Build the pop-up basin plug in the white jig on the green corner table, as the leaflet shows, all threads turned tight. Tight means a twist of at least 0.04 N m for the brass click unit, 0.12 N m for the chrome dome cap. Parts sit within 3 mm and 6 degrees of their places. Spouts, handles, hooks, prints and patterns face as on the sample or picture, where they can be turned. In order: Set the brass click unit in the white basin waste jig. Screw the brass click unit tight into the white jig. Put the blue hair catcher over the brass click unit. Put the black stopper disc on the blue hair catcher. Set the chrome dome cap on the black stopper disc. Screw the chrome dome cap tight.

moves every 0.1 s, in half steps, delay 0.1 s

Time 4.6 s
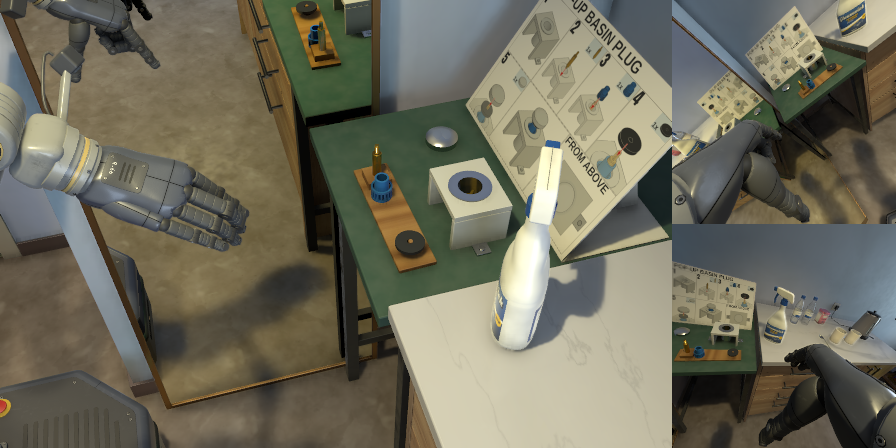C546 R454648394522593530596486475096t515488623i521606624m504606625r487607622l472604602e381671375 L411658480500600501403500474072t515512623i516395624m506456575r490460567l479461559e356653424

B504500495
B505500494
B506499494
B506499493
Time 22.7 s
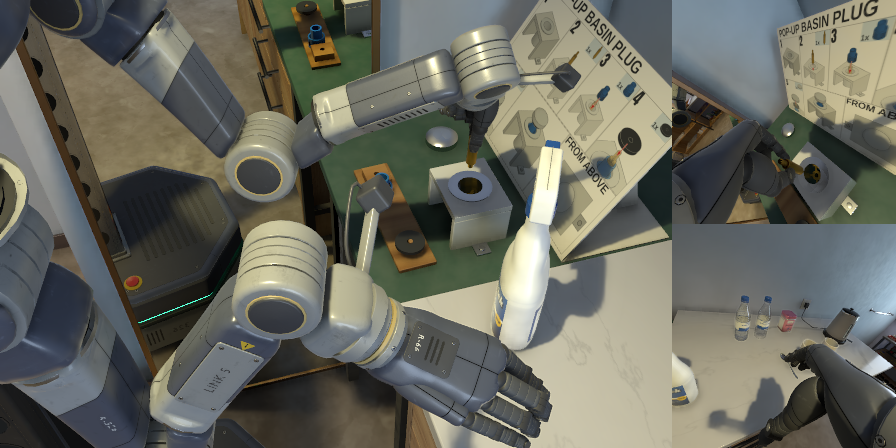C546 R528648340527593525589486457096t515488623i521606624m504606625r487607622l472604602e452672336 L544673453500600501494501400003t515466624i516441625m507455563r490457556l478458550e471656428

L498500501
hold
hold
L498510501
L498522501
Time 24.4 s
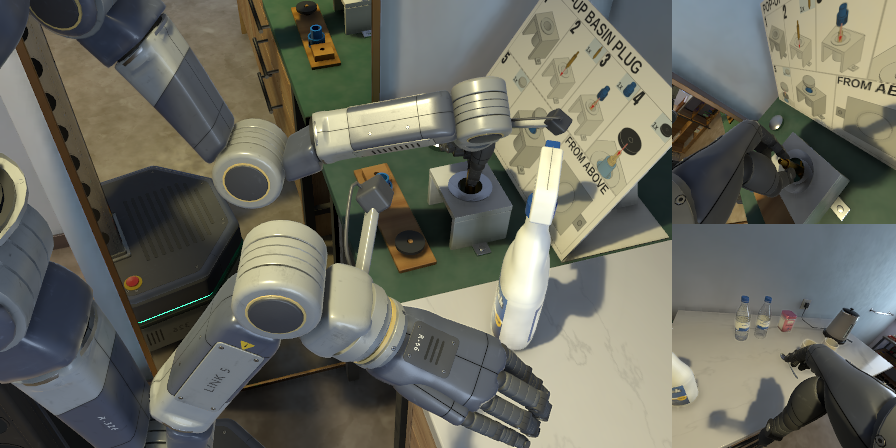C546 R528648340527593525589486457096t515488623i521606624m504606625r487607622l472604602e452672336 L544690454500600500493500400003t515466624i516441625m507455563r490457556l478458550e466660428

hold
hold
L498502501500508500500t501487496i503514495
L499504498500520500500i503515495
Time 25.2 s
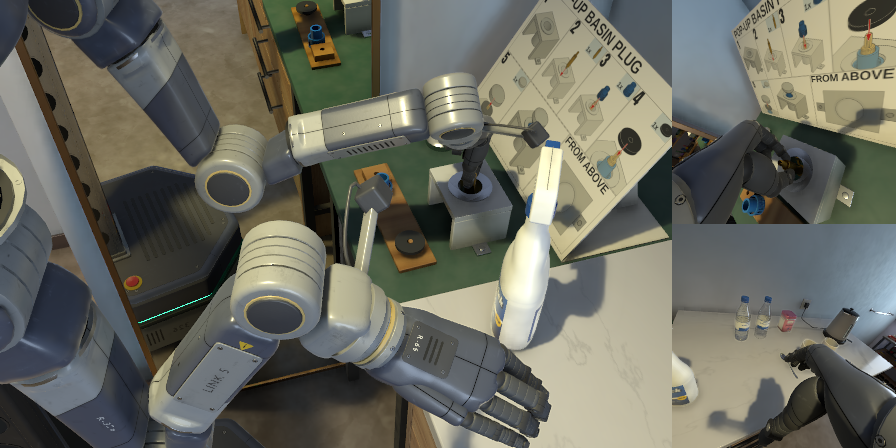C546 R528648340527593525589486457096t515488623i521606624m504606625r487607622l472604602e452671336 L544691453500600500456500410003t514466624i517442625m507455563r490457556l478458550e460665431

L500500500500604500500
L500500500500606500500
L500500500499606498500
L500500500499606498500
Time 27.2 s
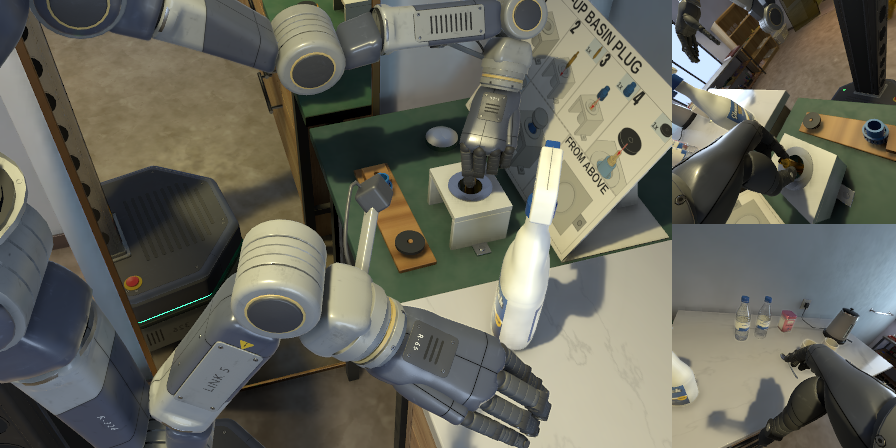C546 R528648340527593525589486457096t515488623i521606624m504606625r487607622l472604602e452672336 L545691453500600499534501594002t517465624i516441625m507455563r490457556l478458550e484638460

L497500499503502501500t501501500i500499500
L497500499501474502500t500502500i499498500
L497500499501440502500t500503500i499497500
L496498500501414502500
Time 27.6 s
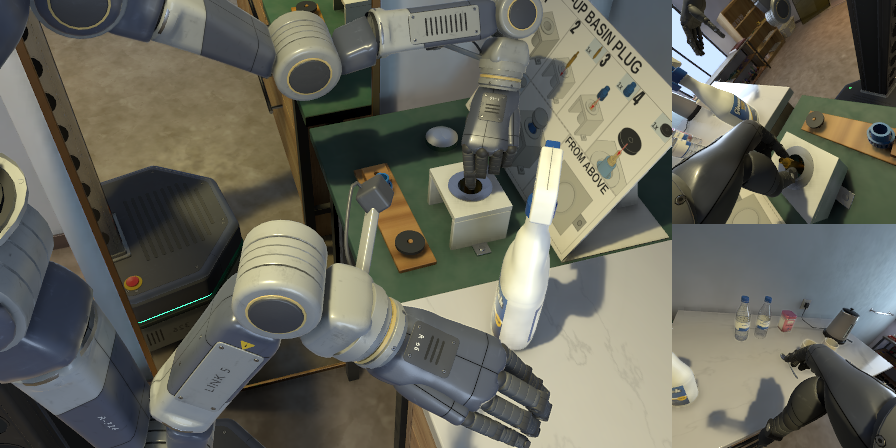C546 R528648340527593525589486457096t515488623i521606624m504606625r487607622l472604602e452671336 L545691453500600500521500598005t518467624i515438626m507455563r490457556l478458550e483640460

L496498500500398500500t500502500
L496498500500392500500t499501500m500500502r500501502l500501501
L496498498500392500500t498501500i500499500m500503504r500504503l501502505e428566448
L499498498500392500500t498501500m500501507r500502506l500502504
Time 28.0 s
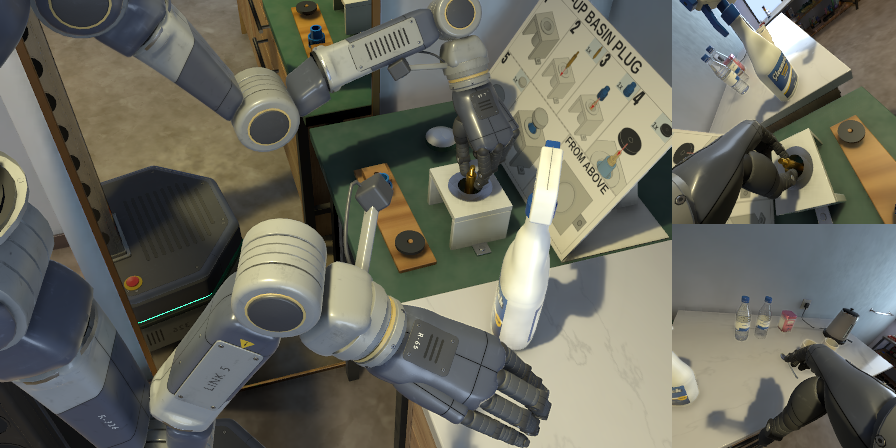C546 R528648340527593525589486457096t515488623i521606624m504606625r487607622l472604602e452672336 L545691453500600500447500585008t518469624i515436626m507455563r490458557l478459551e467659455

L499498498500392500500m500500504r500501504l501502506
L499498498500392500500m500500503r500500503
L497498499500392500500m499499504r500500502l501501504
L498498501500394500500r500500502
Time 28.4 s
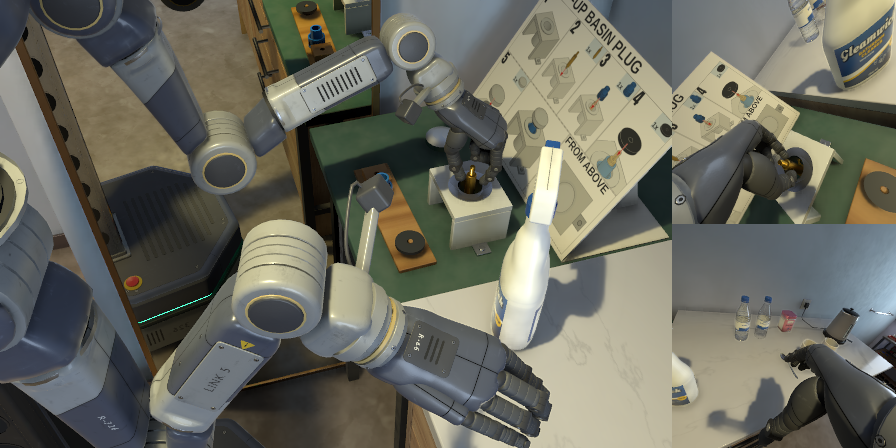C546 R528648340527593525589486457096t515488623i521606624m504606625r487607622l472604602e452671336 L545692453499600500402499519009t516470624i515435626m507457569r490460562l479461557e453669444

L499498498500396500500t499501501m500499504r500500502
L499498498500394500500r500500502
L499500498500392500500t499501500m500500502r500500502
L499498498501392502500r500500502
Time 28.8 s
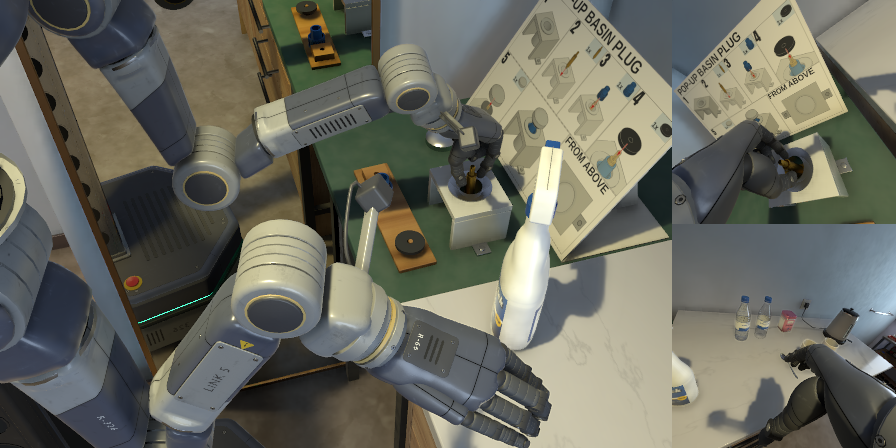C546 R528648340527593525589486457096t515488623i521606624m504606625r487607622l472604602e452671336 L544691454500600499418500443010t515471625i515435626m507456573r490460564l479461559e449670437

L499498498501392502500t500495500i500504500
L499498498501402502500i500506500
L496498498501420502500t500497500i501506500
L497498499501458502500t501496498i501503498
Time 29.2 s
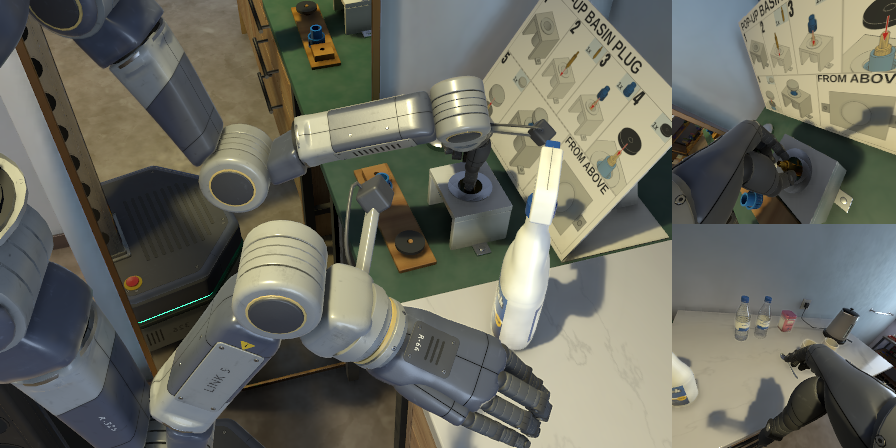C546 R528648340527593525589486457096t515488623i521606624m504606625r487607622l472604602e452672336 L545691453501600500479500402006t514469625i515439626m506456574r490460566l479461559e461664430

L498498501501498502500t501491497i501507497m500500497r500500498l500499498
L498498501498536501500t502487495i502511495r500500497l501500497
L498498501498564501500t502486496i502512496m500500497l501500497
L498498501500584500500t502485496i502512496m500500497r500500497l501499497
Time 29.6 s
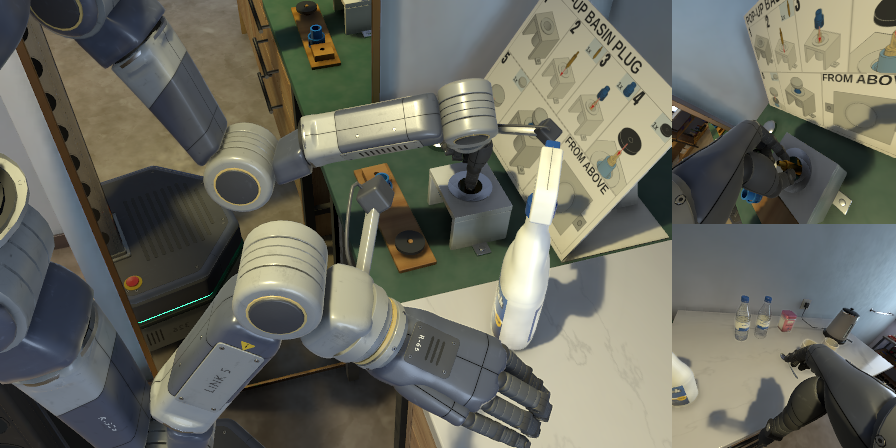C546 R528648340527593525589486457096t515488623i521606624m504606625r487607622l472604602e452672336 L545692453500600500472500404003t515467624i516442624m506456572r490460564l479461557e463663430

L498498501499598498500m500500497r500500497l501500497
L498498501499604498500t501485495m500500497l500500498
L498498501500606500500t501486495m500500497r500500497l500500498
L498498501500606500500m500500497l500499498
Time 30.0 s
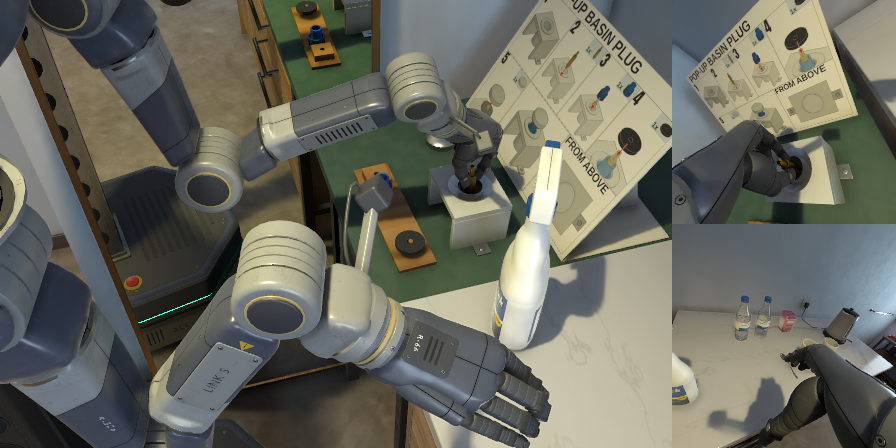C546 R528648340527593525589486457096t515488623i521606624m504606625r487607622l472604602e452672336 L544692453499600500415499448003t515466624i516442625m506456568r490460560l479461554e451669436

L499498503499604498500
L499498503499604498500m500500497r500499498l500499498
L501498502499606498500
L501498502499606498500
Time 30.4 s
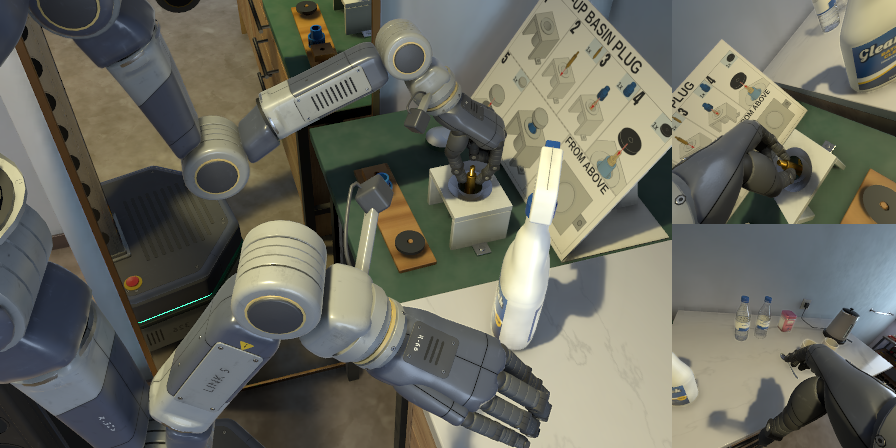C546 R528648340527593525589486457096t515488623i521606624m504606625r487607622l472604602e452671336 L544692453499600501403499524003t516467624i516442625m506456565r490460558l479460552e451670442

L499496503497606499500m500499498r499499499l500499499
L499496503498606501500
L501496502500606500500
L500496500500606500500t499486495r500498499
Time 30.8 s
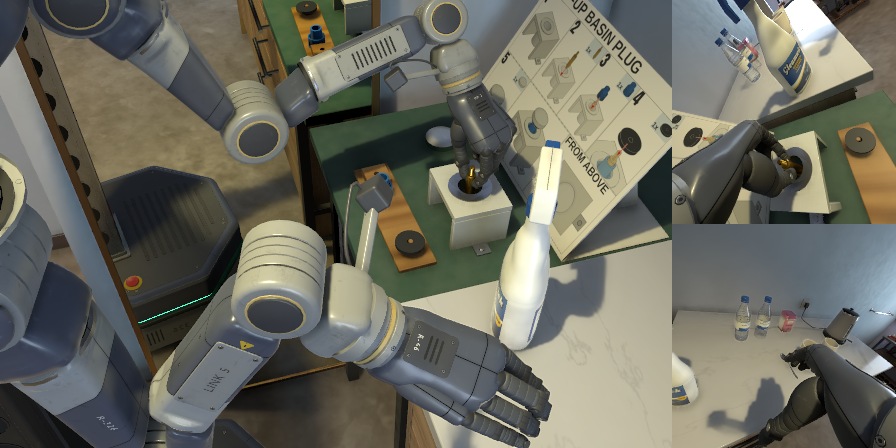C546 R528648340527593525589486457096t515488623i521606624m504606625r487607622l472604602e452672336 L545692453500600501449499586003t517467624i516442625m506455563r490459557l478458551e464662452

L498496501498604501500
L499496503498594501500
L498496501498578501500
L500496500500548500500
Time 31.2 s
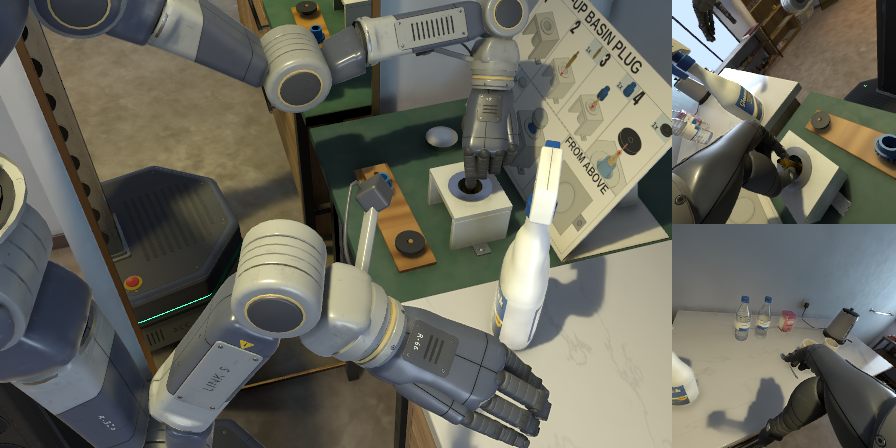C546 R528648340527593525589486457096t515488623i521606624m504606625r487607622l472604602e452672336 L544692453500600500520500598003t517465624i516441625m506455563r490457556l478458551e479645459

L500496500500518500500t498488496i502514495
hold
hold
L500494500500504500500t499490497i502511496
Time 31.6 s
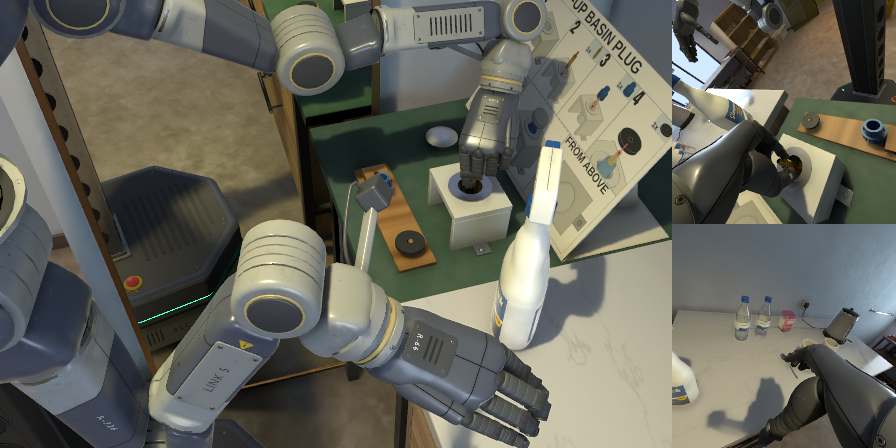C546 R528648340527593525589486457096t515488623i521606624m504606625r487607622l472604602e452672336 L544692453500600500534500594003t516466624i516441625m506455563r490457556l478458551e484638460

L500494500500502500500t500496499i501504499
L500496500500472500500t500501500i500499500
L500496500500438500500t500502500i499498500
L500496500501412502500t499503500i499498500
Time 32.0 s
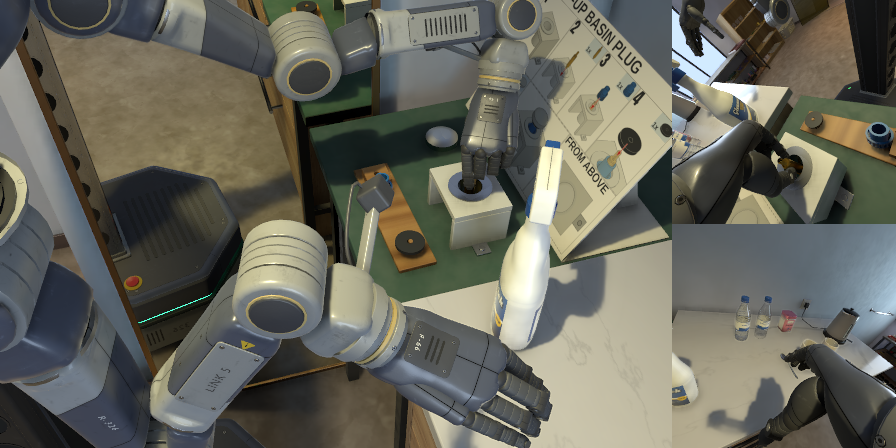C546 R528648340527593525589486457096t515488623i521606624m504606625r487607622l472604602e452672336 L545692453501600500522500598005t517467624i516439625m506455563r490457556l478458551e483641460

L497498499501398502500
L496498500500392500500m500500502r500501502l500501501
L497496499500392500500i500499500m500501505r500502504l500501503
L499496498500392500500t499501500i499498500m500501508r500503505l500502506
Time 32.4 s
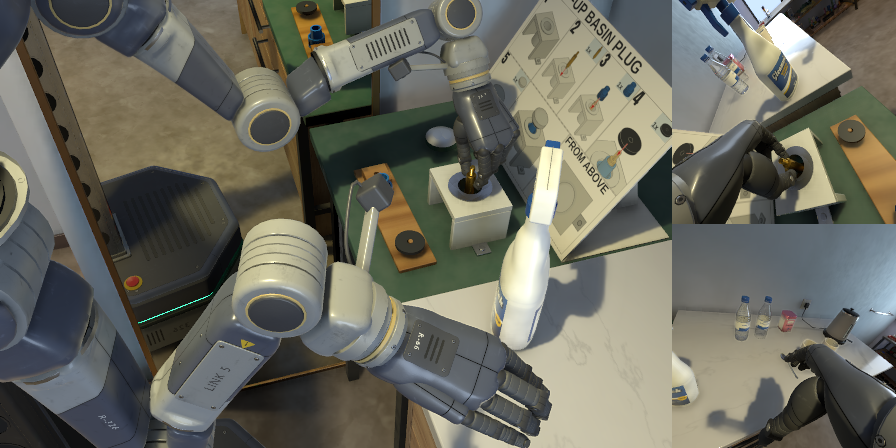C546 R528648340527593525589486457096t515488623i521606624m504606625r487607622l472604602e452672336 L545692453500600500447499585008t516469624i516437625m506455564r490458557l478459551e467659455

L499498498500392500500t499502500i500499500m500501504r500501506
L497498499499392498500m500502504l500500502
L497498499500392500500m500501504r500499503l501500502
L499498498500394500500r500500502
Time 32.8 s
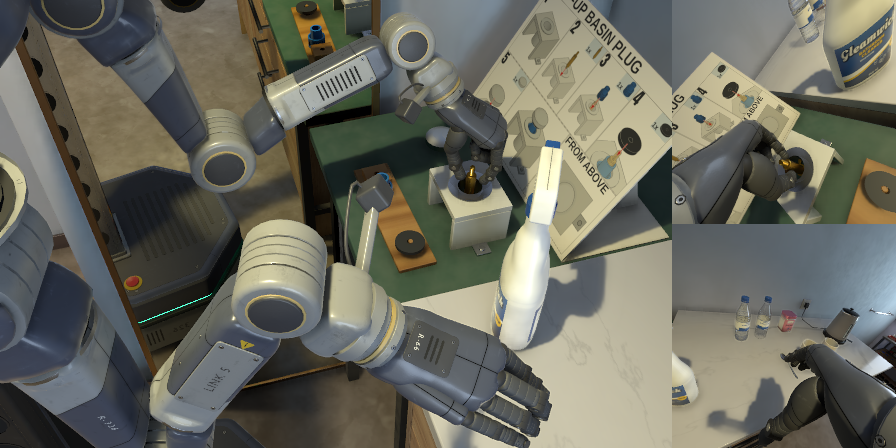C546 R528648340527593525589486457096t515488623i521606624m504606625r487607622l472604602e452672336 L545691453500600500402500520009t515471624i515436625m507457570r490459563l478460556e452669445

L499498498500396500500t500500501r500500502
L499500498500394500500m500499502l500500502
L499500498501392502500
L499498498501390502500r500501501
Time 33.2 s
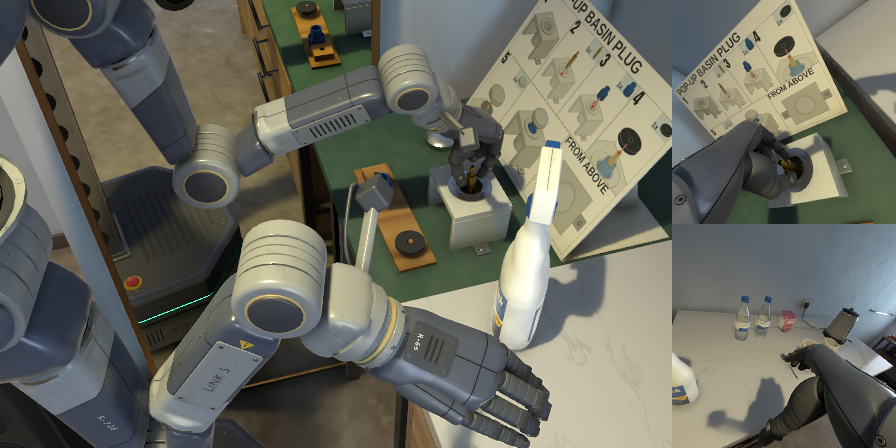C546 R528648340527593525589486457096t515488623i521606624m504606625r487607622l472604602e452671336 L544692453500600499418500443010t515471625i516436625m507457574r490459565l479461558e449670438

L499498498501392502500t500496500i500503500
L497498499501404502500t500494500i500505500
L496498498501420502500
L497498499500458500500t500496499i500501500
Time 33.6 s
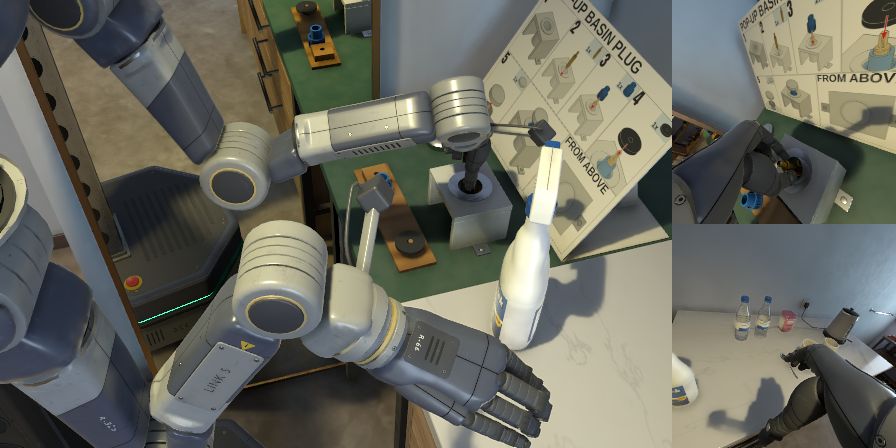C546 R528648340527593525589486457096t515488623i521606624m504606625r487607622l472604602e452672336 L545691453500600500478500402006t514469625i516439625m507456574r490460566l478461559e461664431

L498498501500498500500t501492497i501505498m500500499r500500499l501500499
L498498501500534500500t502487496i502511496m500500497r500500497l501500497
L498498501500562500500t502484494i502513495
L498498501500584500500t502485495m500500497r500500497
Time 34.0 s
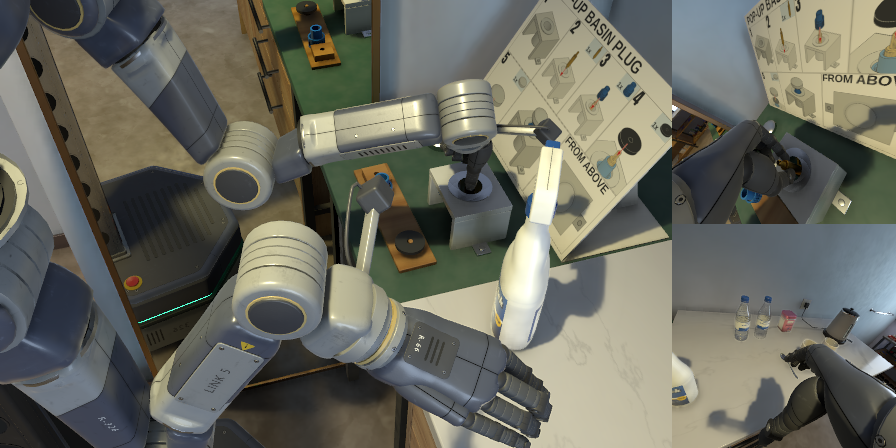C546 R528648340527593525589486457096t515488623i521606624m504606625r487607622l472604602e452672336 L545691453500600500472500404003t515466624i516441625m507456572r490460564l479460557e463663431

L499498503500598500500t502484495i502513496m500500497r500500497l500500498
L499498503500604500500m500500497r500500497l500500498
L499498503500606500500m500500497r500500497l500499498
L499498503500606500500m500500497r500500497l500499498
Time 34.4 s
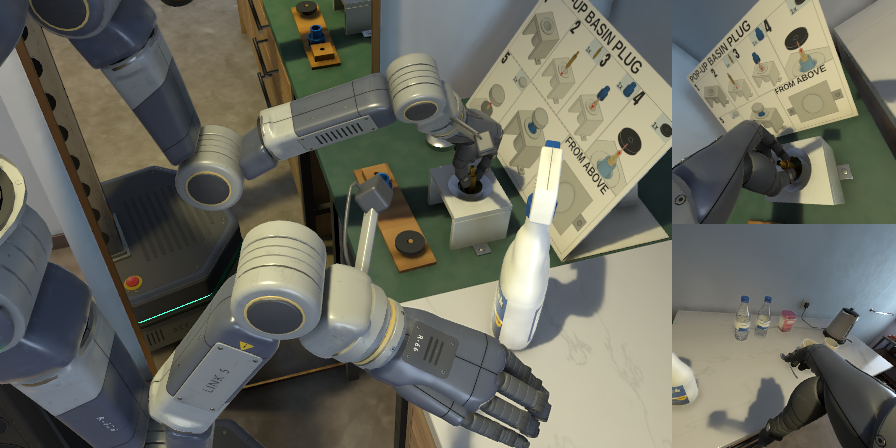C546 R528648340527593525589486457096t515488623i521606624m504606625r487607622l472604602e452672336 L545692453499600500415499447002t515466624i516442625m507456569r490460561l479460555e451669437

L499498503499606498500
L499498503499606498500t500483494i502512495m500500497r500499498l500499498
L499498503499606498500
L501498502499606498500m500500497r500499498l500499498e558470535
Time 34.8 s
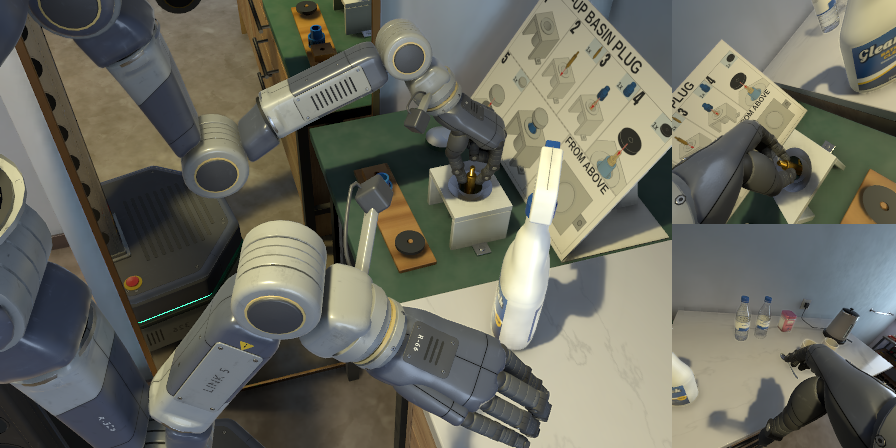C546 R528648340527593525589486457096t515488623i521606624m504606625r487607622l472604602e452671336 L544692453499600501403499524003t516467624i516442625m507456566r490460558l478459552e450670443

L501498502499606498500
L501496502497606499500
L501496502498606501500t499484495m500499499r499498499
L501496502500608500500
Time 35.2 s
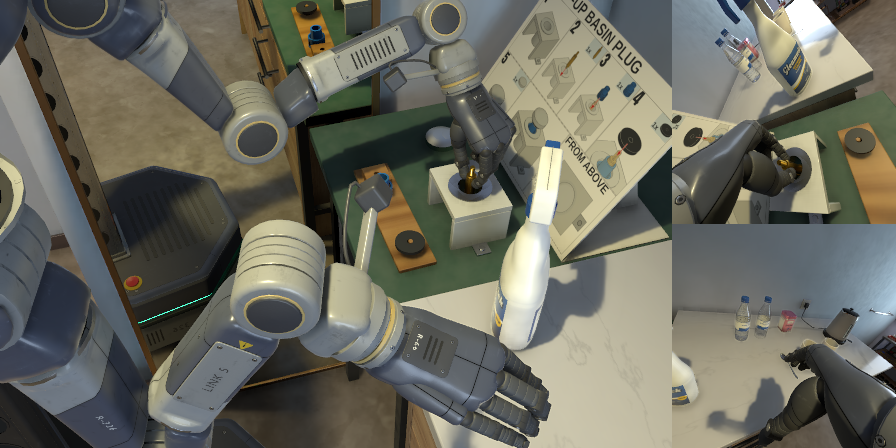C546 R528648340527593525589486457096t515488623i521606624m504606625r487607622l472604602e452671336 L544692453500600500449499586002t516466624i516442625m507456563r490459557l478458551e464662452

L501496502499606498500
L501496502497594499500
L502496499500578500500
L502496499500546500500
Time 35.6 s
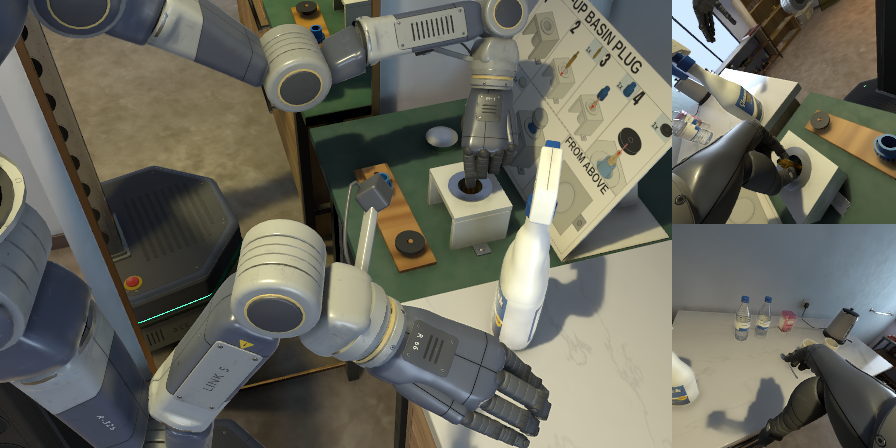C546 R528648340527593525589486457096t515488623i521606624m504606625r487607622l472604602e452671336 L544692453500600500521500598002t516465624i516440625m507455563r490458556l478458551e479645459

L500496500500518500500
hold
L501496497500500500500
Lt498489496i502512496
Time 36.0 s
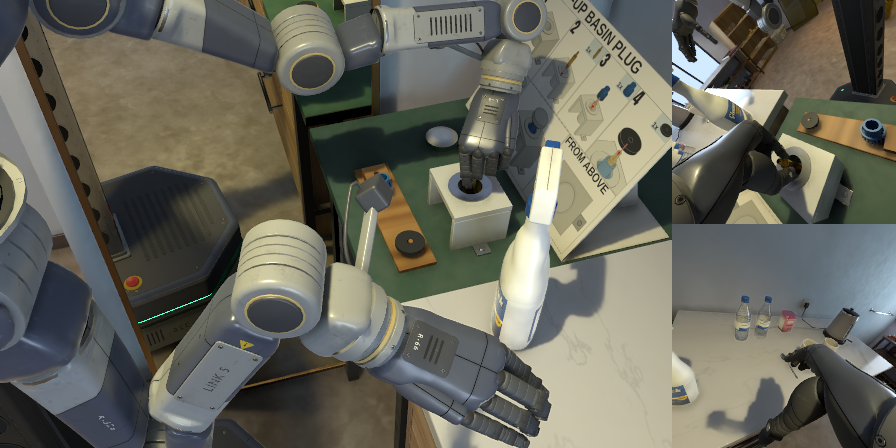C546 R528648340527593525589486457096t515488623i521606624m504606625r487607622l472604602e452671336 L544692453500600500534500594002t516465624i516440625m507455563r490458556l478458551e484638460

L502496499500502500500t499496499i501504499
Lt500501500i500499500
L501496497500476500500t500502500i499498500
L501496497500442500500t499503500i499497500
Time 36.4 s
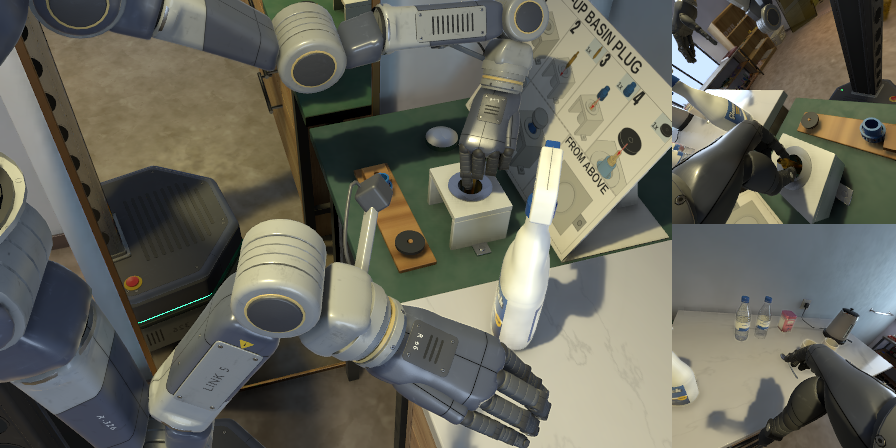C546 R528648340527593525589486457096t515488623i521606624m504606625r487607622l472604602e452671336 L545692453500600500533500594004t517466624i516438625m507455563r490458556l478458551e485637460

L497498499500416500500
L496498500500400500500i500499500
L496496500500392500500t500501500i500501500
L497496499500392500500t500502500m500500501r500500501l500500501
